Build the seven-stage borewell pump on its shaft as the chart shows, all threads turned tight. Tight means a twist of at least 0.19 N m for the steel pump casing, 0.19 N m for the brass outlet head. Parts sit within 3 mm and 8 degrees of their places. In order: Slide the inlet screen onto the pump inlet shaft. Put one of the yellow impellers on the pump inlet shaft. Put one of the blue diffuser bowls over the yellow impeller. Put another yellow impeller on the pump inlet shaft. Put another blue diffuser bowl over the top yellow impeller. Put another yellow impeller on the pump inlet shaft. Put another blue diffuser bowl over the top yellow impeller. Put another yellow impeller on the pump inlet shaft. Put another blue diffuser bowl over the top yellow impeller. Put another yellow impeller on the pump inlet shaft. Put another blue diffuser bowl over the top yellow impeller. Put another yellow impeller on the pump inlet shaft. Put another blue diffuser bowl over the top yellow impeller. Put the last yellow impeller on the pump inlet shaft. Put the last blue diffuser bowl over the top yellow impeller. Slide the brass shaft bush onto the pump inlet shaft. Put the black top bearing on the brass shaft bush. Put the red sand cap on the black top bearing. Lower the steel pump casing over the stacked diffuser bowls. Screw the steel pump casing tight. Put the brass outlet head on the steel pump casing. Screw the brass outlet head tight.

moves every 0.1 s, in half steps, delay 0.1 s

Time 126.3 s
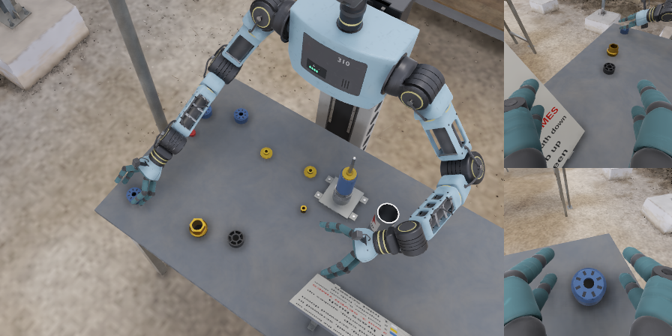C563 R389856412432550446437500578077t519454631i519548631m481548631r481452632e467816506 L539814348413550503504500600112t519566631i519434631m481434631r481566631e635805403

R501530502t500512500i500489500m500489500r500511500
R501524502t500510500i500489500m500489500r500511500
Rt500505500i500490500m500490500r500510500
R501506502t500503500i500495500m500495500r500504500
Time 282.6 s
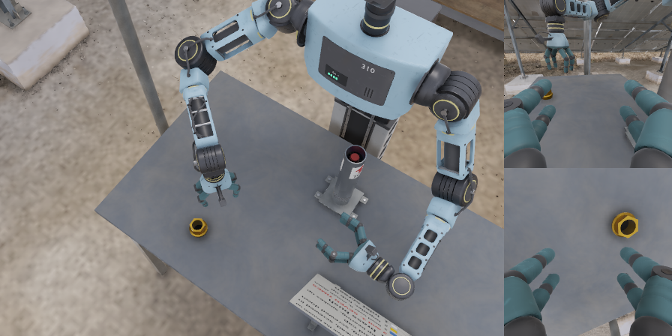C563 R462829396500600500406500467076t518454631i519546631m481546631r481454631e452763472 L544817362428500569569500572085t518550631i519449631m481449631r481550631e624796386

R455540477500454500500
R453538475498454501500
R455538477498454501500
R453538475498454501500
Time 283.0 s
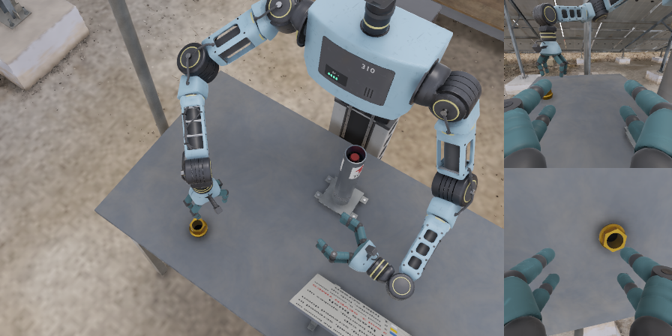C563 R454836391500600501419501442076t518454631i519546631m481546631r481454631e453764467 L544817362428500569569500572085t518550631i519449631m481449631r481550631e624796386

R455540477498454501500
R456544476498456501500
R462546477498460501500
R477550479498470501500
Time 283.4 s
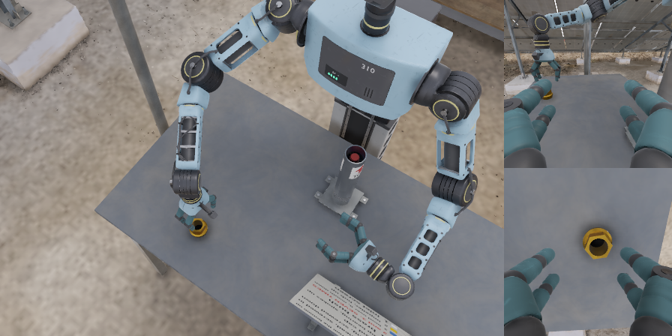C563 R446844387501600500437501422076t518454631i519546631m481546631r481454631e456766460 L544817362428500569569500572085t518550631i519449631m481449631r481550631e624796386

R493548485498482501500
R502534492
R503516498499496503500
hold
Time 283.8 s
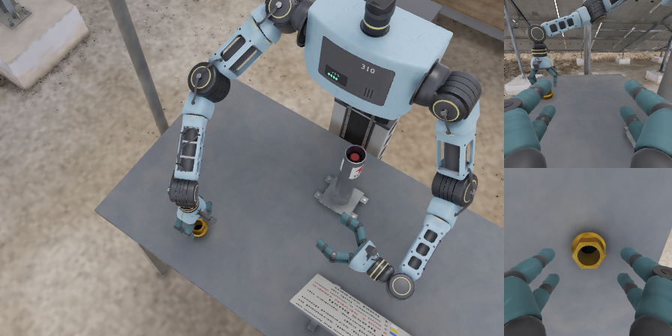C563 R444851384500600500446500416076t518454631i519546631m481546631r481454631e461768454 L544817362428500569569500572085t518550631i519449631m481449631r481550631e624796386

hold
R502498503500500500500
R501502502t500507500i500494500m500494500r500506500
R501514502t500513500i500488500m500488500r500512500
R502528499t500513500i500488500m500488500r500512500
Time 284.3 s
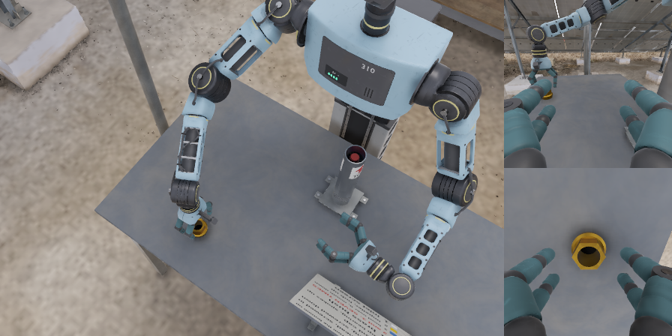C563 R444852384500600500446500416075t518454631i519545631m481546631r481455631e462769454 L544817362428500569569500572085t518550631i519449631m481449631r481550631e624796386

R502534499t500512500i500488500m500488500r500512500
R502534499t500512500i500488500m500488500r500512500
R503528501t500512500i500488500m500488500r500512500
R502522503t500510500i500488500m500488500r500512500
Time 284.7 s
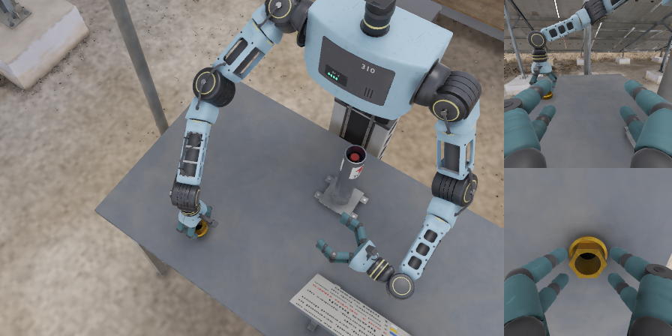C563 R444856383500600500446500416049t518468631i519533631m481534631r481467631e465771450 L544817362428500569569500572085t518550631i519449631m481449631r481550631e624796386

R502514503t500505500i500494500m500495500r500505500
Rt500499500i500495500m500495500r500505500
Rt500503499i500496499m500496499r500504499
Rt500507498i500489497m500490497r500510497
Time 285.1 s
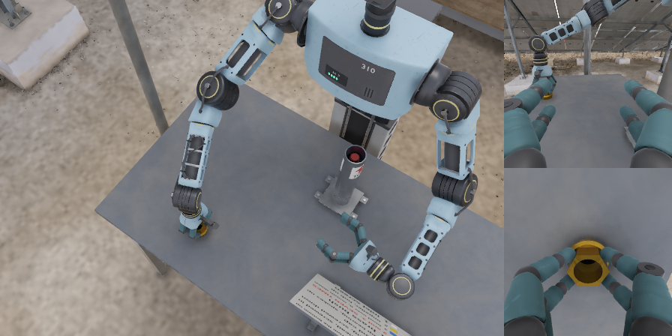C563 R444860383500600500446500416028t518478631i519523631m481523631r481477631e467772449 L544817362428500569569500572085t518550631i519449631m481449631r481550631e624796386

Rt500510497i500487496m500487496r500513496
Ri500488496m500488496r500513496
hold
R501496502
R501490502
R501480502
R502462503499498498500i500487496m500488496r500513496
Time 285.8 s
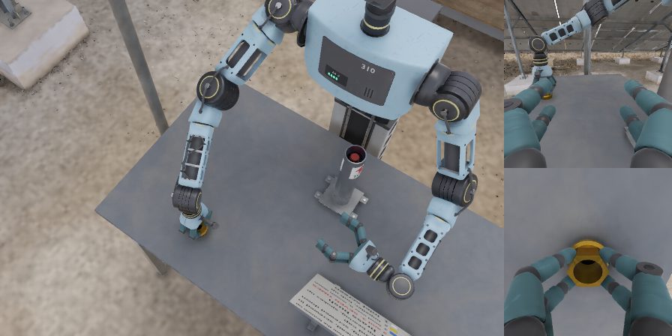C563 R444860383500600500446500416025t518479630i519521631m481521631r481479631e467772449 L544817362428500569569500572085t518550631i519449631m481449631r481550631e624796386

R505448504499494498500t500510497i500485495m500486495r500515495e470476519
R515440505500482500500t500511496i500483493m500484494r500517493
R526444507500470500500t500512496i500482493m500483494r500518493
R534452509500460500500
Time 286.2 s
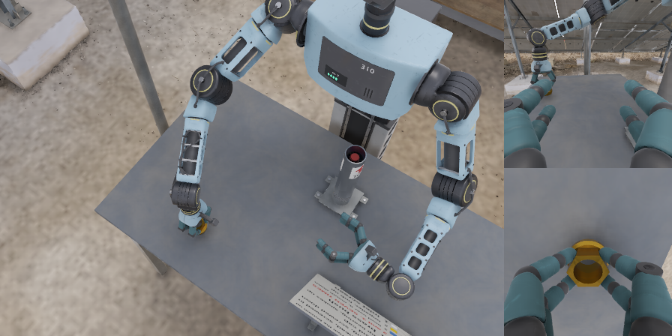C563 R445853383500600500450500414025t519479630i519521631m481521631r481479631e462769453 L544817362428500569569500572085t518550631i519449631m481449631r481550631e624796386

R539460509500456500500
R544460510502454499500
R551458510502454499500
R561454514502452499500
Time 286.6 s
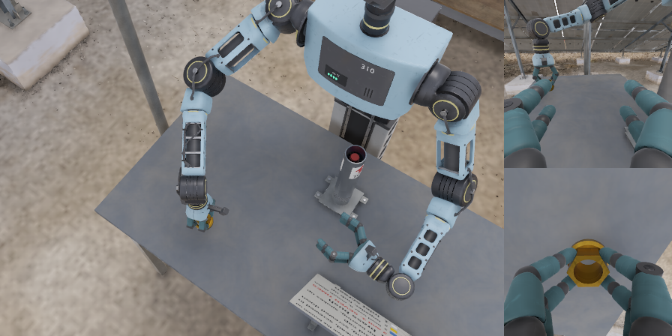C563 R450847384500600500470500405024t519480630i519521631m481521631r481480631e458766457 L544817362428500569569500572085t518550631i519449631m481449631r481550631e624796386

R566452515500452500500
R572446516500452500500
R576442516500454500500
R582438517502454499500
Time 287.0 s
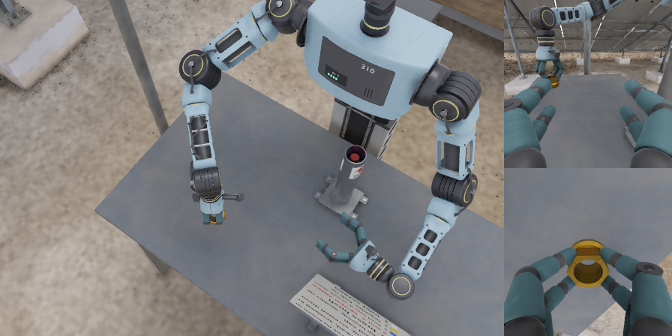C563 R462838387499600500501500400024t519480630i519521631m481521631r481480631e455764461 L544817362428500569569500572085t518550631i519449631m481449631r481550631e624796386

R584438518502454499500
R587436518501454497500
R587436518501454497500e495478489
R589436517502454499500
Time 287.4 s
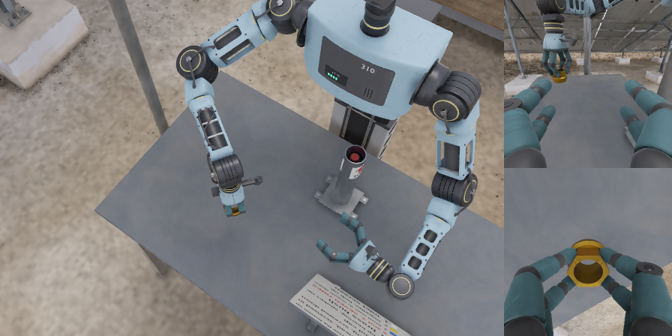C563 R474829389499600500525500403024t519480630i519521631m481521631r481480631e454761462 L544817362428500569569500572085t518550631i519449631m481449631r481550631e624796386

R589436517500454500500
R590436519500454500500
R589434517500454500500
R587436518502454499500
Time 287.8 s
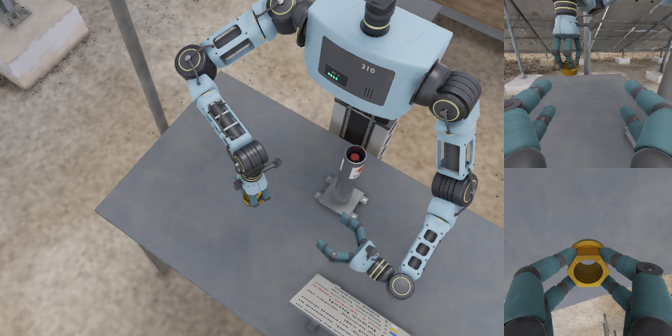C563 R491817392499600500554500416024t519480630i519521631m481521631r481480631e453758459 L544817362428500569569500572085t518550631i519449631m481449631r481550631e623796386

R589436517502452499500
R587436518502452499500
R589434517502454499500
R587436518500454500500
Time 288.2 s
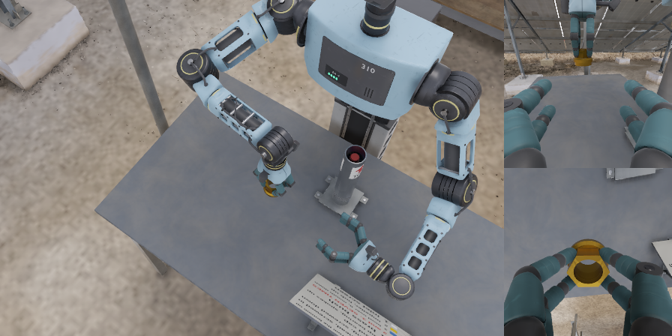C563 R506807395499600500575500434024t519480630i519521631m481521631r481480631e456755452 L544817362428500569569500572085t518550631i519449631m481449631r481550631e623796386

R584438518499456498500
R572448516499462498500
R555458513502472499500
R531474509502482499500
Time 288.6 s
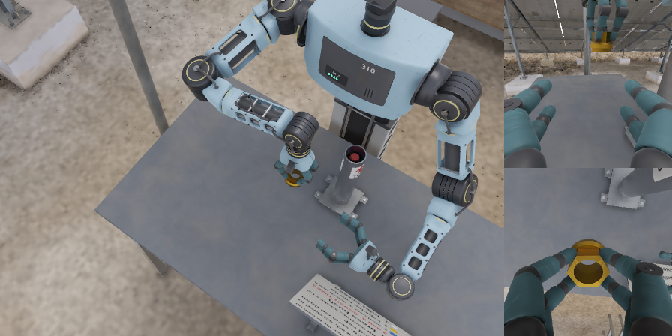C563 R520796398500600500590500456024t519480630i519521631m481521631r481480631e460752444 L544817362428500569569500572085t518550631i519449631m481449631r481550631e623796386

R513486506
hold
hold
hold
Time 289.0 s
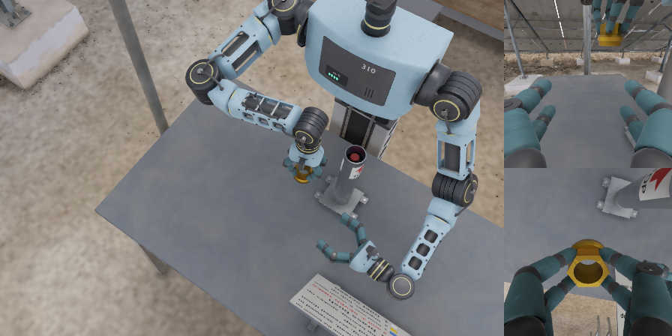C563 R524793398500600501593500463024t519480630i519521631m481521631r481480631e462751441 L544817361428500569569500572085t518550631i519449631m481449631r481550631e623796386

hold
R500498504
hold
hold
R499498503
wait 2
R500492504e499488498 L499494503
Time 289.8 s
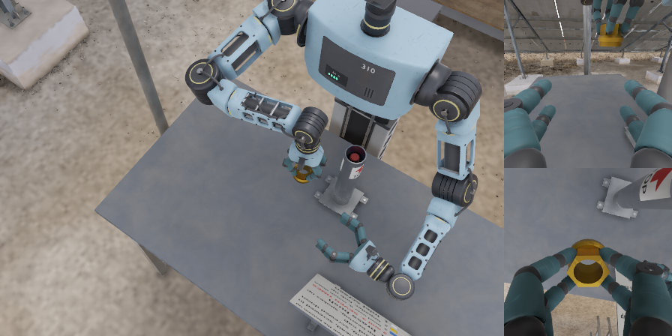C563 R524794398500600501593500463024t519480630i519521631m481521631r481480631e462751441 L544817362428500569569500572085t518550631i519449631m481449631r481550631e624796386

R500482504e497476499 L499484503e498484497
R499464503e499462498 L499466503e498468497
R499448503e499452498 L500448504e499454498
R500434504e501442497 L500436504e502448499
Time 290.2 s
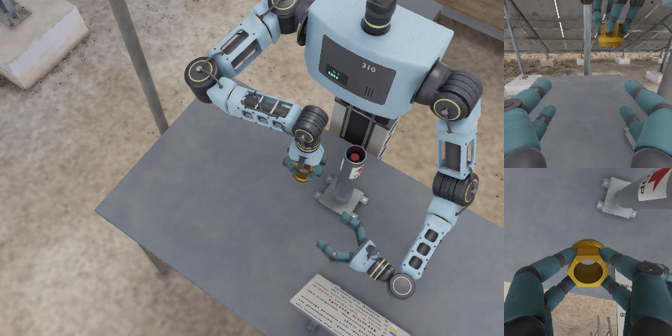C563 R524792398500600501593500463024t519480630i519521631m481521631r481480631e462748441 L544816361428500569569500572085t518550631i519449631m481449631r481550631e624794386

R500436504e501444497 L502438503e500446500
R502438503e501444497 L501440502e499446498
R501444502e500446500 L501446502e496448498
R499446503i501482493m501483494r501517494e500448500 L499448503e496448498
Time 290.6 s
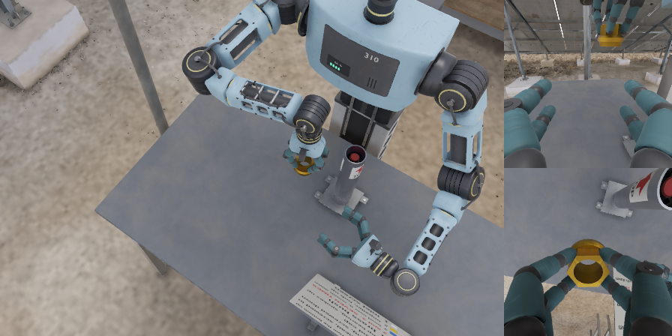C563 R524781399500600501593500463024t519480630i519521631m481521631r481480631e462738441 L544804362428500569569500572085t518550631i519449631m481449631r481550631e624785386

R499448503e500448500 L500450504e496448498
R499456503e499452503 L500456504e493448497
R500470504e499466503 L500472504e493460497
hold
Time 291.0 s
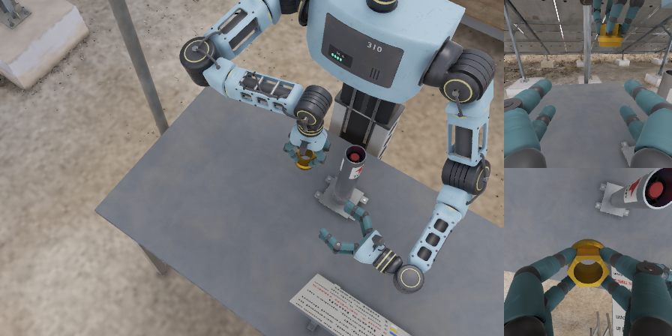C563 R524772398500600501593500463024t519480630i519521631m481521631r481480631e462729441 L544795361428500569569500572085t518550631i519449631m481449631r481550631e624776386

hold
hold
hold
B496504500
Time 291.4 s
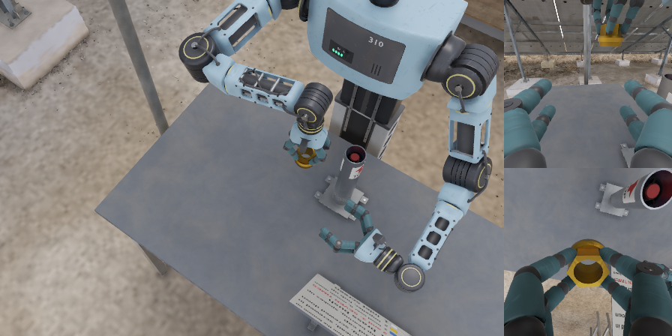C563 R524771399500600501593500463024t519480630i519521631m481521631r481480631e462727441 L544794362428500569569500572085t518550631i519449631m481449631r481550631e624773386

Rt499511497i501482493m501483494r501517494 B485511500
Ri501482493m501483494r501517494 B473521500
Ri501482493m501483494r501517494 B463529500
Ri501482493m501483494r501517494 B457534500
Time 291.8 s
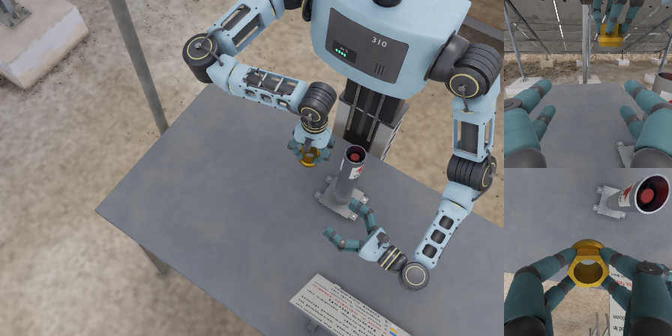C563 R529771400501600501593499463025t518480630i519521631m481521631r481480631e469727443 L549795363428500569569499572085t518550631i519449631m481449631r481550631e631773388

Ri501482493m501483494r501517494 B456535501
Ri501482493m501483494r501517494 B460531501
Ri501482493m501483494r501517494 B469524500
Ri501482493m501483494r501517494 B481515500
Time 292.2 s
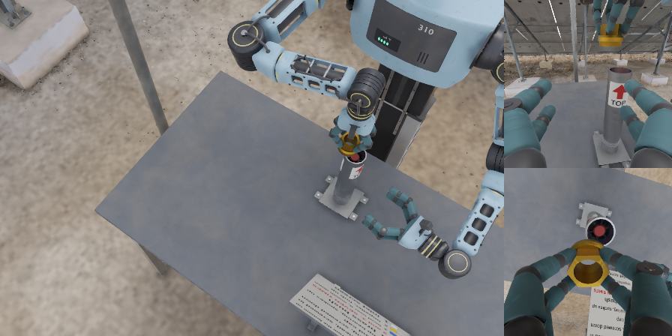C563 R556770407499600500593501464025t518480630i519521631m481521631r481480631e491727449 L575794370427500569569501573085t518550631i519449631m481449631r481550631e653773394

Ri501482493m501483494r501517494
Ri501482493m501483494r501517494
Ri501482493m501483494r501517494
Ri501482493m501483494r501517494
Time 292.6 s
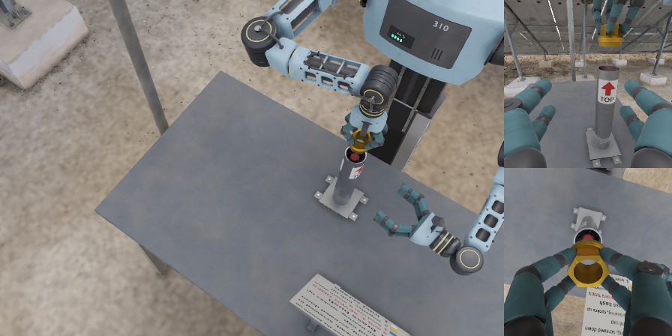C563 R559771409500600500593500463025t518480630i519521631m481521631r481480631e497727451 L579794372427500569569500573085t518550631i519449631m481449631r481550631e658773396

Ri501482493m501483494r501517494
Ri501482493m501483494r501517494
Ri501482493m501483494r501517494
Ri501482493m501483494r501517494
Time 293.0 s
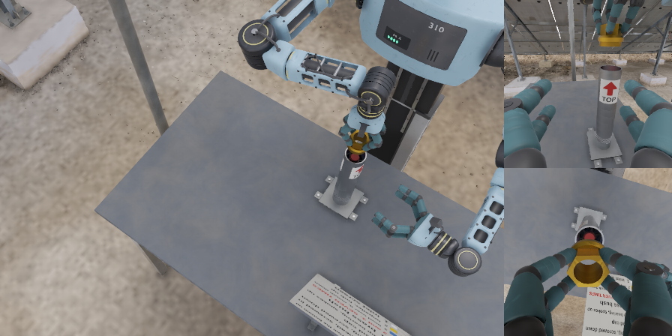C563 R560771408500600501593500464025t518480630i519521631m481521631r481480631e497727451 L579794371427500569569500573085t518550631i519449631m481449631r481550631e659773396

Ri501482493m501483494r501517494
Ri501482493m501483494r501517494
hold
hold
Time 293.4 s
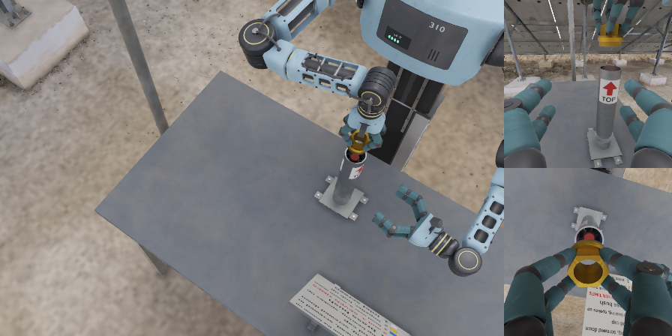C563 R559771408500600501593500463025t518480630i519521631m481521631r481480631e497727451 L579794371427500569569500573085t518550631i519449631m481449631r481550631e659773396

R504510507503500498500
R504526507506500498500
R503540508510500496500
R503542505510500496500
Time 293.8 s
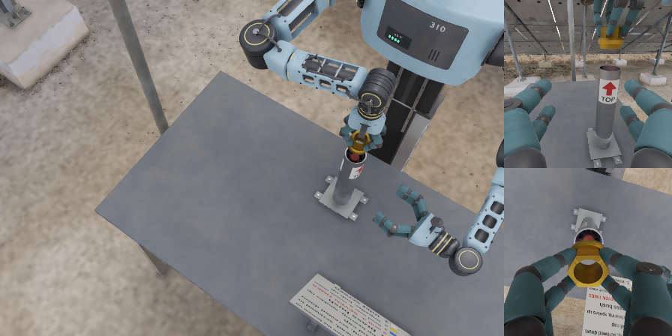C563 R560772409501600502593500464025t518480630i519521631m481521631r481480631e497729451 L579794371427500569569500573085t518550631i519449631m481449631r481550631e659773396

R504540507510500496500
R504536507510500496500
R503528505511500495500
R501518502513500494500
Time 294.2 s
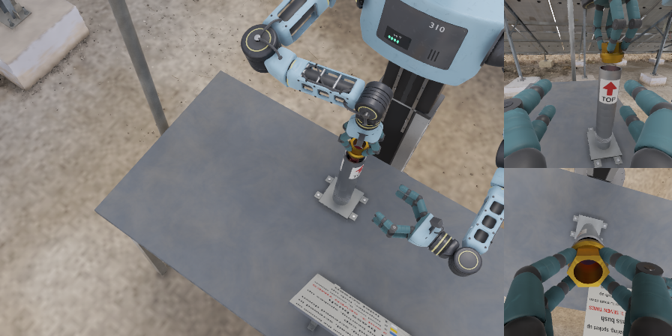C563 R560781409503600508593500464025t518480630i519521631m481521631r481480631e498732451 L579794371427500569569500573085t518550631i519449631m481449631r481550631e659773396

R498512501
R497508499
R499506498
R498502497
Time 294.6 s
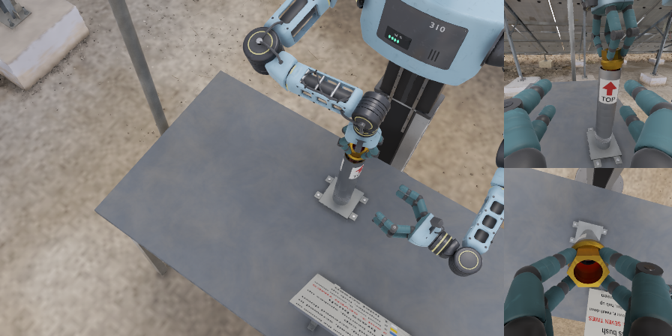C563 R560784409505599514593500464025t518480630i519521631m481521631r481480631e499734451 L579794371427500569569500573085t518550631i519449631m481449631r481550631e659773396

R498500497
hold
R499498503492500503500
R502498506486500504500
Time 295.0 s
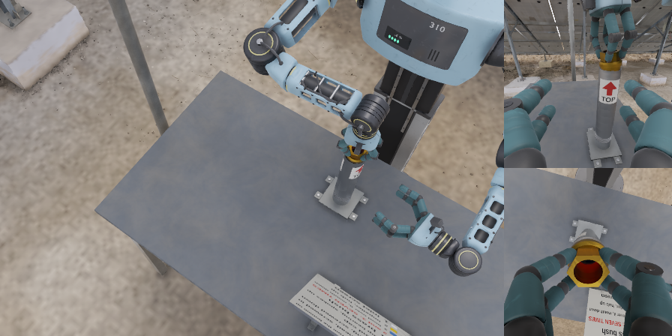C563 R560785408505599514593500464025t518480630i519521631m481521631r481480631e499734451 L579794371427500569569500573085t518550631i519449631m481449631r481550631e659773396

R502498511481500507500
R503498512481500507500
R504498510484500505500
R504498510489500505500
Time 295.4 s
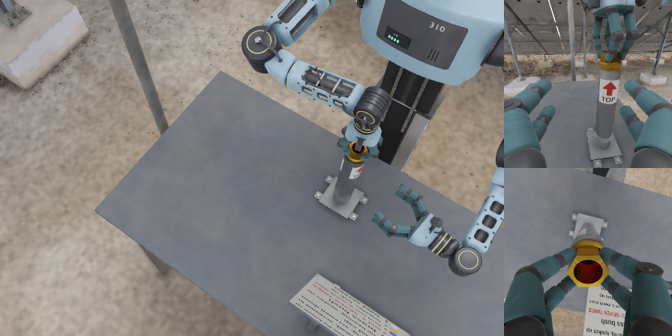C563 R560785409502600505593500464025t518480630i519521631m481521631r481480631e498734452 L579794371427500569569500573085t518550631i519449631m481449631r481550631e659773396

R503500508
hold
hold
hold
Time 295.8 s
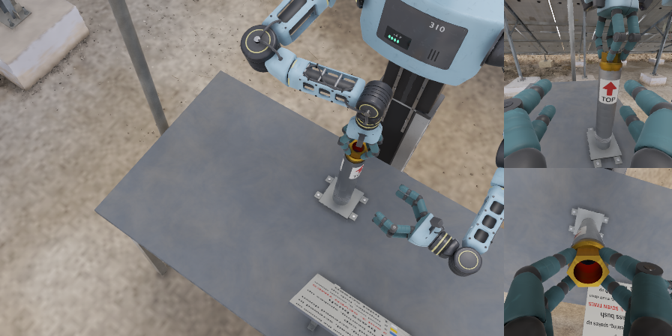C563 R560786409500600500593500464024t518479631i519520631m481521631r481479631e498734453 L579794371427500569569500573085t518550631i519449631m481449631r481550631e659773396

hold
hold
R503498505500516500500t500511497i501482493m501484494r501516494
R503498505500536500500t500510497i501483493m501484494r501516494
R502496506500570500500i501484494m501485495r501515495
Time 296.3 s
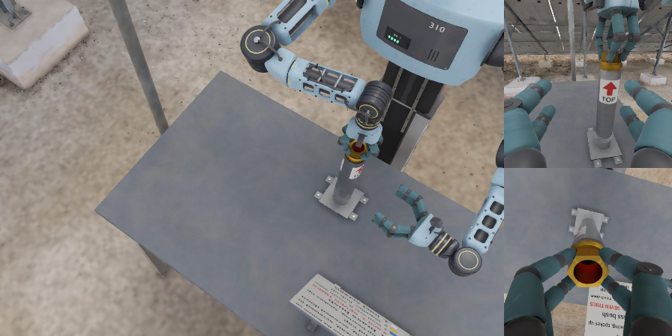C563 R560786410500600500591500459024t518479631i519520631m481521631r481479631e498734453 L579794371427500569569500573085t518550631i519449631m481449631r481550631e659773396

R502496506500600500500
R502496506500620500500
R502498506500630500500i501485494m501486495r501514495e506522506
R502498506500632500500t500509497i501485494m501486495r501514495
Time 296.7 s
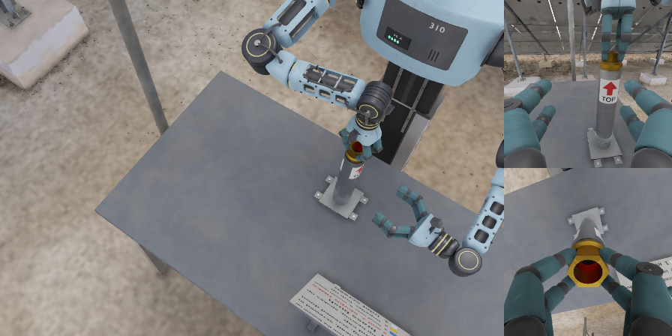C563 R560786410500600500554501416025t518479631i519520631m481521631r481479631e499738454 L579794371427500569569500573085t518550631i519449631m481449631r481550631e659773396

R502496506498632501500i501485494m501486495r501514495
R503496505498630501500i501485494m501486495r501514495e505514504
R500496504500630500500i501485494m501485495r501513495e501504502
R500496504499632498500
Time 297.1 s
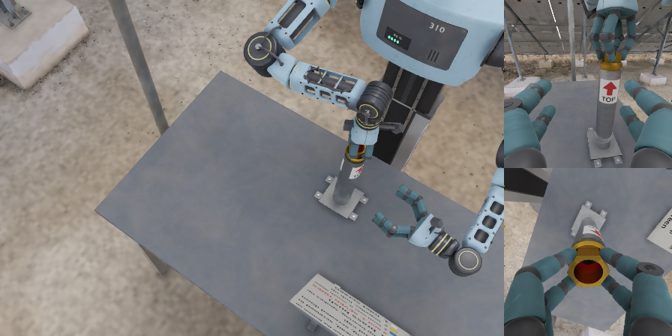C563 R561786410499600500480500402025t518480630i519521631m481521631r481480631e500741454 L579794371427500569569500573085t518550631i519449631m481449631r481550631e659773396

R500496504499632498500e498498501
R502496506500632500500e500500500
R500496504500630500500
R500496504500630500500
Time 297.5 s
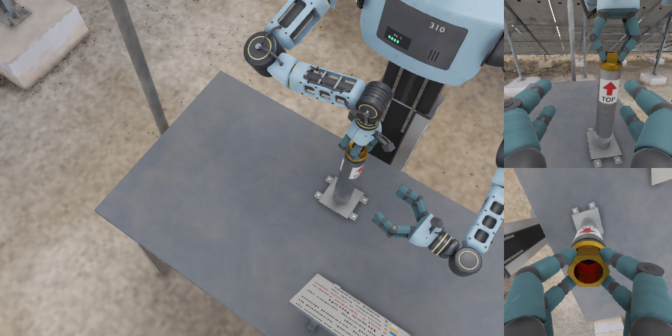C563 R561786410500600501417500445025t519480630i519521631m481521631r481480630e500742455 L579794371427500569569500573085t518550631i519449631m481449631r481550631e659773396

R502496506500628500500
R502496506500614500500e511524507
R502496506500592500500
R502496506498558501500
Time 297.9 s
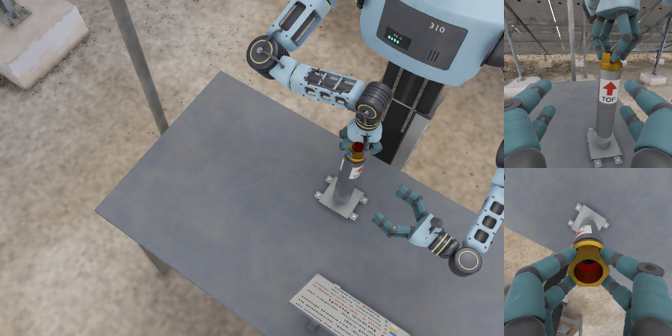C563 R561786409500600501400500507025t519480630i519521630m481521631r481480630e502746456 L579794371427500569569500573085t518550631i519449631m481449631r481550631e659773396

hold
R502496506500510500500i501484495m501485495r501513496
Ri501484495m501486495r501513496
Ri501484495m501486495r501513496
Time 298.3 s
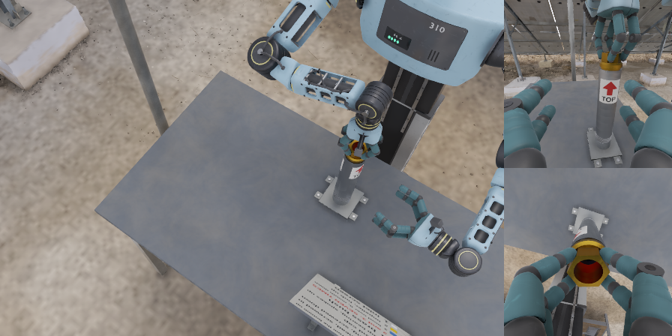C563 R561786409500600500405500532025t519480630i519521631m481521631r481480630e502748456 L579794371427500569569500573085t518550631i519449631m481449631r481550631e659773396

R502498506t500506498i501488496m501489496r501510497
R502498506500498500500t500502500i500496499m500496499r500503499
R502498506500494500500t500499500i500501500m500501500r500499500
R502498506500480500500t500497500i500503500m500503500r500497500
R500498504500462500500t500495500i500505500m500505500r500495500
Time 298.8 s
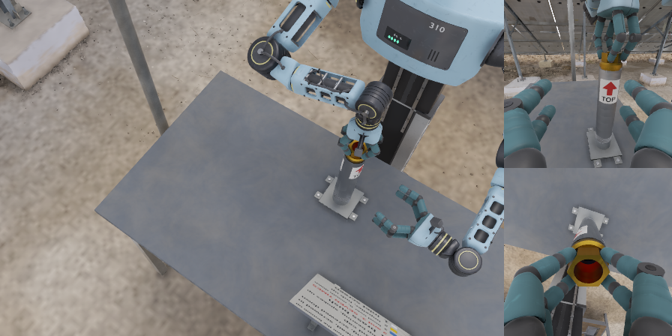C563 R561786410500600501405500531027t519479631i519522631m481522631r481479631e503748456 L579794371427500569569500573085t518550631i519449631m481449631r481550631e659773396

R500498504500428500500t500488500i500511500m500512500r500488500
R499500503500396500500i500511499m500510500r500490500
R499500503500374500500t500493500i500508500m500507500e485466491
R498500501500366500500i500502500
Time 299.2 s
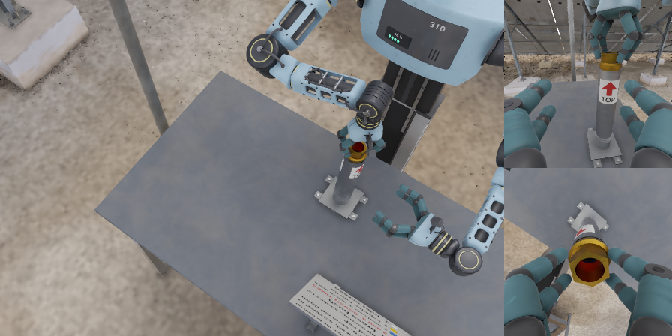C563 R561786410500600501401500485048t519468631i519533631m481532631r481469631e501745456 L579794371427500569569500573085t518550631i519449631m481449631r481550631e659773396

R499498503500364500500
R499498503500364500500
R499498503500364500500
R499500503500364500500e489468493
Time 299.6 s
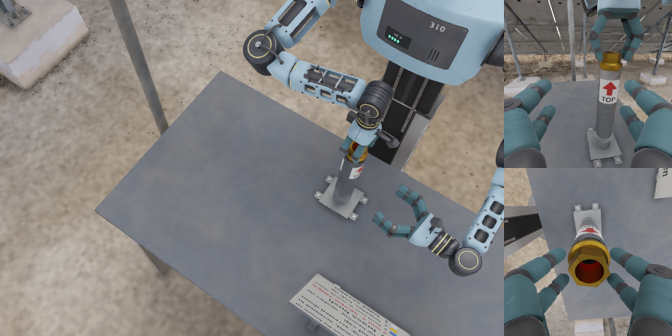C563 R561786410499600500435500424050t519467631i519534631m481533631r481467631e499739454 L579794371427500569569500573085t518550631i519449631m481449631r481550631e659773396

R499498503500364500500
R499498503500364500500
R500498504502362499500
R500500504502362499500
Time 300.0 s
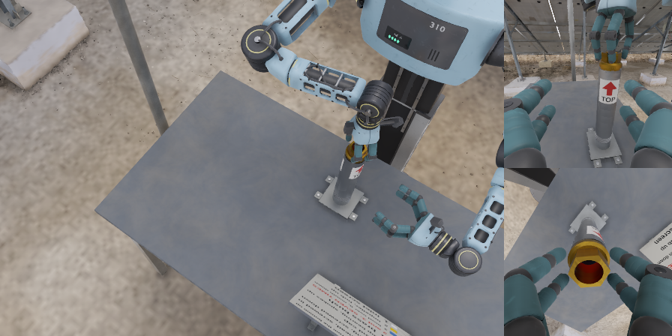C563 R561786410499600500521500402050t519467631i519533631m481533631r481467631e498734453 L579794371427500569569500573085t518550631i519449631m481449631r481550631e659773396

R500500504500362500500
R499500503500364500500
R499498503500364500500e496470493
R501498502500364500500
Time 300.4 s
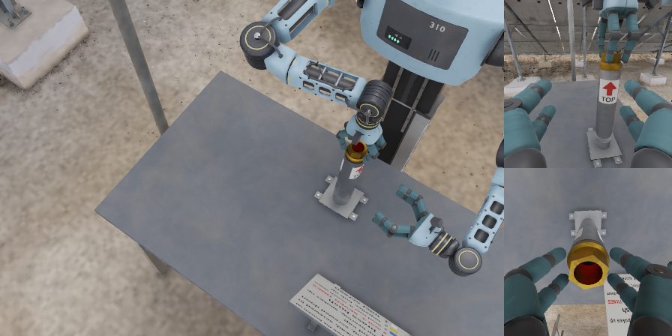C563 R561786410500600500586500449050t519467631i519533631m481533631r481467631e497731452 L579794371427500569569500573085t518550631i519449631m481449631r481550631e659773396

R501498502500364500500
R499498503500364500500
R499500503500364500500
R499500503500362500500
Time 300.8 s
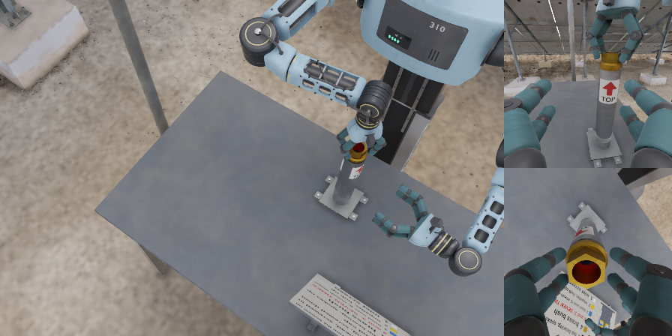C563 R561786410500600500596500528050t519467631i519533631m481533631r481467631e496726451 L579794371427500569569500573085t518550631i519449631m481449631r481550631e659773396

R499500503500362500500
R500498504500364500500
R500498504500364500500e500478496
R499498503500364500500
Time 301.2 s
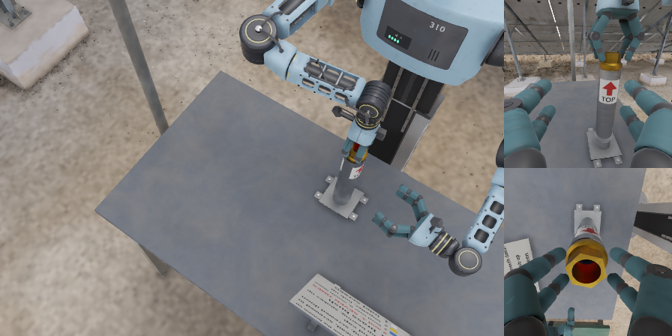C563 R561786410500600500554500584050t519467631i519533631m481533631r481467631e496723450 L579794371427500569569500573085t518550631i519449631m481449631r481550631e659773396

R501498502500364500500
R499500503500366500500
R499500503498382501500
R499500503497404499500
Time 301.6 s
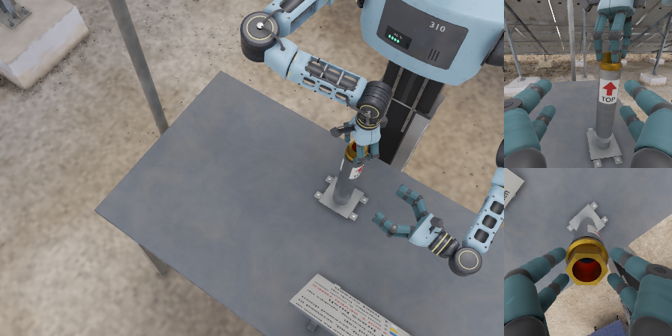C563 R561786410500600501467499594050t519467631i519533631m481533631r481467631e496720450 L579794371427500569569500573085t518550631i519449631m481449631r481550631e659773396

R499498503499440498500
hold
R499498503500492500500
hold
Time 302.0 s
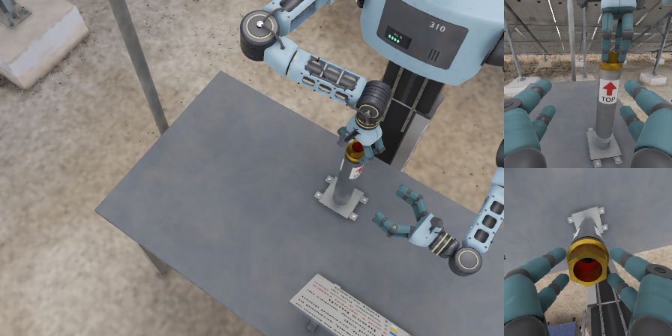C563 R561786410501600500436500577050t519467631i519533631m481533631r481467631e496719450 L579794371427500569569500573085t518550631i519449631m481449631r481550631e659773396

hold
R500500504500502500500t500512500i500488500m500488500r500512500
R500500504500506500500
R500500504500520500500t500512500i500488500m500488500r500512500
R499500503500538500500t500500499i500498499m500499499r500501499
